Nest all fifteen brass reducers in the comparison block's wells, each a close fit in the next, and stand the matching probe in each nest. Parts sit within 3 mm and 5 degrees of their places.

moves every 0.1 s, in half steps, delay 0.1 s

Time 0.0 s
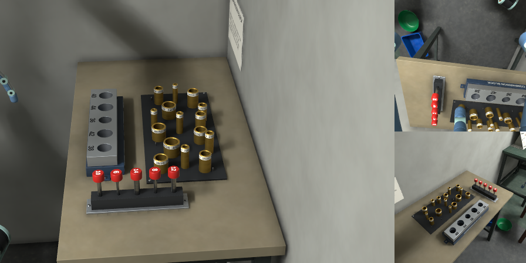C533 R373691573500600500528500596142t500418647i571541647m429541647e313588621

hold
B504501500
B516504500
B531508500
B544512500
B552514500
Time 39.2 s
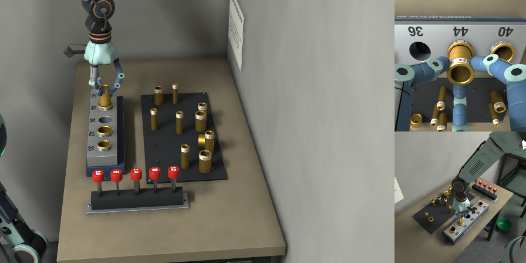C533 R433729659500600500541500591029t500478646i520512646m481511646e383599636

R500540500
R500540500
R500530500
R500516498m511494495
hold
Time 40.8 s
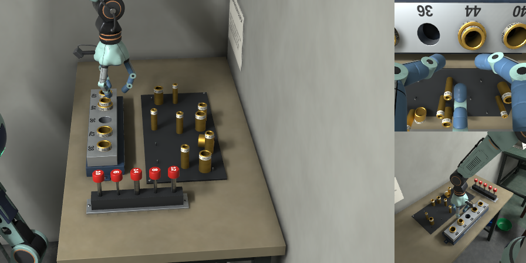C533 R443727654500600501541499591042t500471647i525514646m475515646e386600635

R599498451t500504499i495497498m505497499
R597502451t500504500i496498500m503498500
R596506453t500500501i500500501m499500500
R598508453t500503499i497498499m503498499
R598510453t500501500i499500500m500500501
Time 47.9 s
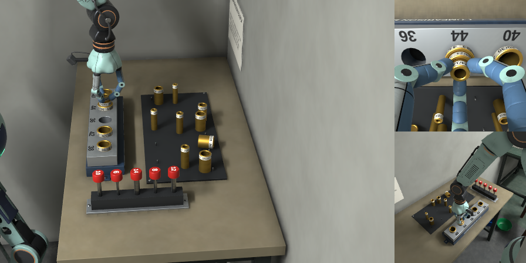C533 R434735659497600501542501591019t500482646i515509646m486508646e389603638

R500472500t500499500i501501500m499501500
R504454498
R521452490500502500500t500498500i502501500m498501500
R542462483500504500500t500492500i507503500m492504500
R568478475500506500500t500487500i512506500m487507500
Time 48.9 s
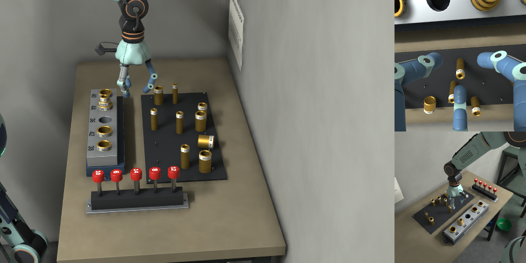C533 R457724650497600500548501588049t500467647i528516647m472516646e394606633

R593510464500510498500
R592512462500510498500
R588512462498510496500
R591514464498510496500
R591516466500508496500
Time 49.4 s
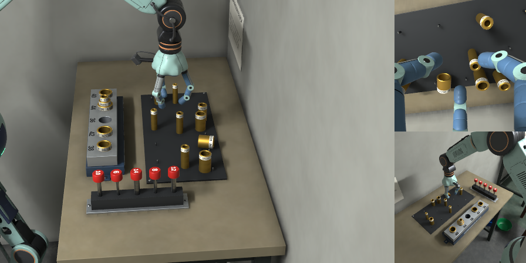C533 R482726639498600501556501583050t500467647i529516647m471516646e409620630

R591518464500508498500
R587520464500508498500
R581524467500506496500
R562530477500504496500
R535530488500504498500
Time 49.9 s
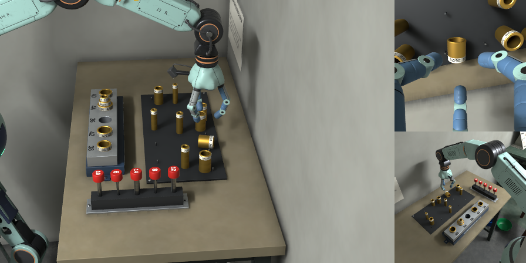C533 R506731630499600501562500579050t500467647i529516647m471516646e424643626

R515518494
R506506497
hold
hold
R500512502492496501500
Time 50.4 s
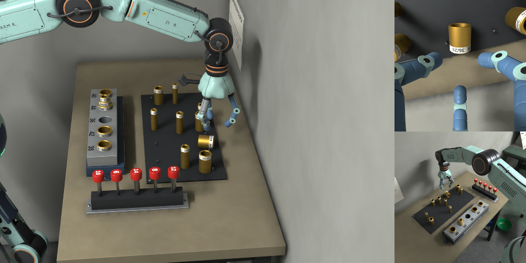C533 R511736628500600501563500577050t500467647i529516647m471516646e427652626

R500526504482494502500
R501532506480498502500
R501530506480500502500
R500532502480500502500
R500532502482500502500
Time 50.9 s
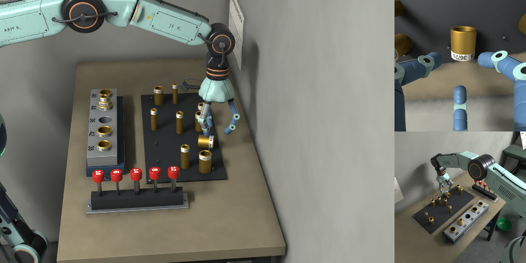C533 R511743628498599485561513578050t500467647i529517647m471517646e429657630

R500532502488500501500
R500528500
R500518500
R500506500
hold
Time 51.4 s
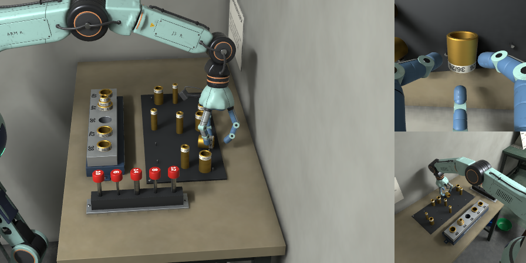C533 R511749628497598478561519577050t500467647i529517647m471517646e430664633

hold
R500502500
R500508500
R500512500
R500510500
R500508500
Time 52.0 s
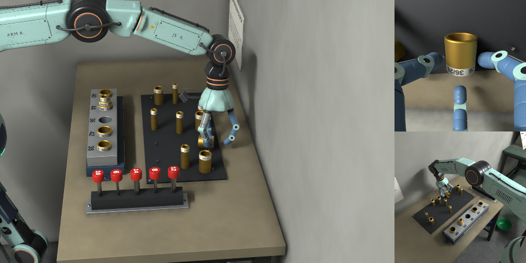C533 R511751628497598478561519577050t500467647i529517647m471517646e430665633

R500510500
hold
R500502500
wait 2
Rt500508500i493496500m507496500
Rt500502500i497499500m502499500
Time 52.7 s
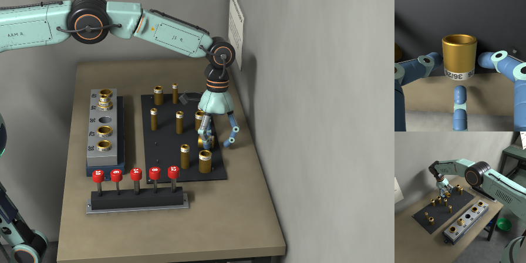C533 R511753628497598478561519577050t500467647i529516647m471517646e431666633

Rt500505499i493496498m507496498
Rt500506498i493496497m507496497
Rm506496498
Ri495496498
Ri495494498m502499500
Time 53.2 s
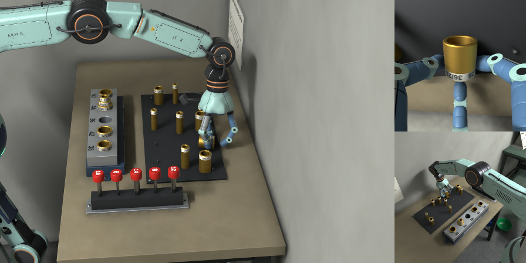C533 R511753628497598478561519577035t500473646i523515646m481511644e431666633

hold
hold
R498494500
R496490500502500500500
R494484499512500499500
R494480497524500497500
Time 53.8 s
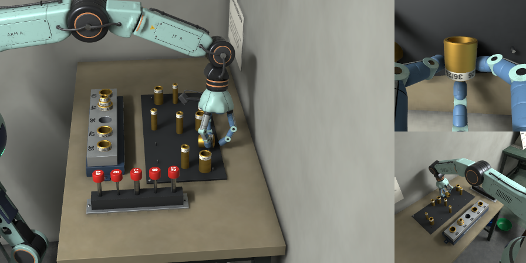C533 R511752628497598479561518577034t500473646i522515646m482510644e430664633

R493474495530500497500
R494478497528500497500
R496486498516500498500i497493499
R498496500506500499500
hold
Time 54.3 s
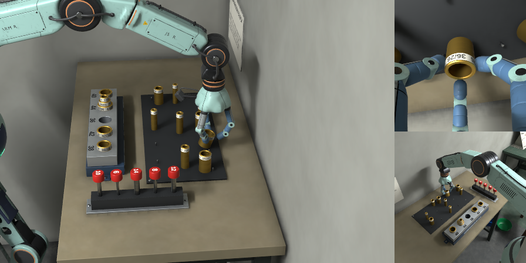C533 R510747628500600500561500579033t500473646i522514646m482510644e428654626

hold
R498496498500500486500
R494496501499500474500i495494497
R490494501499500470500
R490496501499500468500
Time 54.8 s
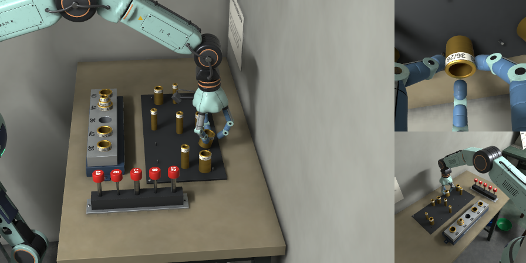C533 R509747628510599500561494579034t500473646i523514647m482510644e425646626

R490496499499500468500
R490496499499500472500
R494500501500500482500
R498506500
R500508500
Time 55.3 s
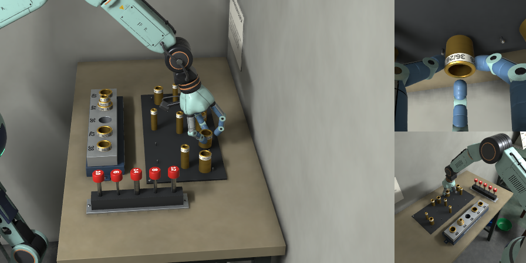C533 R508746628535594499558479579033t500473646i523513646m482510644e419633625

R500508500
hold
hold
hold
R500500500t500503499i498497499
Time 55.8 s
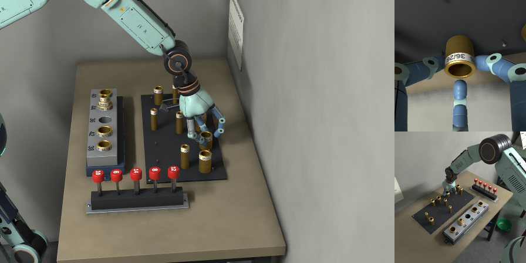C533 R508748628536593499558479579033t500473646i523513646m482510644e419634625

Rt500499500i499500500
Rt500498500i502501500m498501500
Rt500496500i504502500m496502500
Rt500493500i506503500m492505501
Rt500495500m491505502
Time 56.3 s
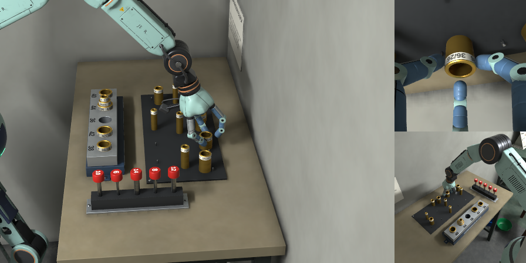C533 R508748628536593499558479579040t500469646i525515646m480512644e419634626

Rm493504502
Rm495503501
Ri501500500
hold
R500500500499500506500
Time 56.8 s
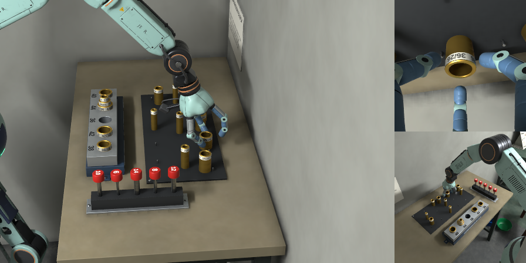C533 R508748628536593499558479579052t500465646i530517647m471517646e419634625

R500498500500500514500
R500498500500500522500
R498498500501500524500
R498498500503500524500
R498498500503500524500
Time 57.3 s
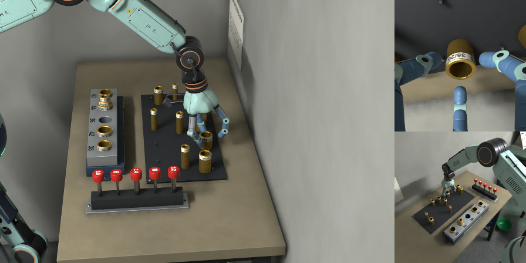C533 R507747628520598499560488579053t500465646i530517647m470517646e422638626

R498500500501500524500
R498500500500500522500
R498500502500500518500
hold
R500500500
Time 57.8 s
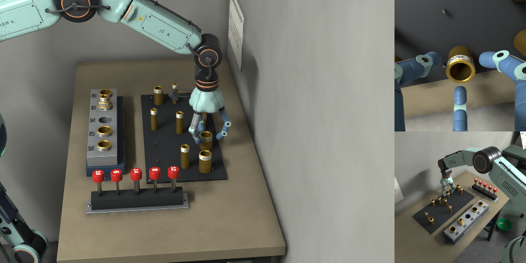C533 R506747629500600500561500579053t500465646i530517647m470517646e426648626

hold
hold
R498502500t500501500i498499500m501499500
R498504500t500505499i494496498m506497499
Rt500501500i499499500m501499500
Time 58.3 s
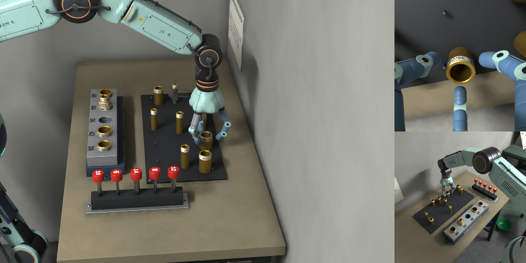C533 R506747629500600500561500579051t500466646i529517646m471517646e426649626

R500502500t500504499i495497499m505497499
R500502500t500500501i500500501m501500500
Rt500504499i495497499m505497499
Rt500503501i497498501m502499501
Rt500504500m502499501
Rt500503501i497499501m502499501
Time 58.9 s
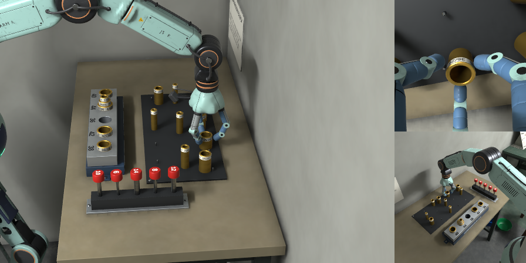C533 R506748629500600500561500579039t500471646i523513646m477514645e426649626

Rt500504500i496498500m503498500
Rt500504500i495497500m504498500
Rt500505500i500500499m504498500
Rt500501500i498499499m501499500
Rt500504498i493496497m505497497
Rt500505497i490494496m507495496
